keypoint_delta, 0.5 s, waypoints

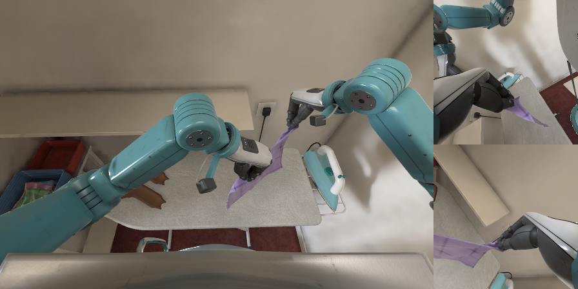R 211 396 354, 0 100 0, -30 0 95, 0, tips 16 45 125, 23 52 126, 5 48 126. L 75 416 207, 0 100 1, -98 0 -19, 0, tips 15 -40 124, 21 -48 125, 5 -46 125. Base. Head 0 54. Camera 1699, 0 81 58, 100 0 0

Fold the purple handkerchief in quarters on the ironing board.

R500500500503501496499501505t504535483i495475488m500489493 L500501500500499499500499499t504469485i496521489m500510494 B500500500
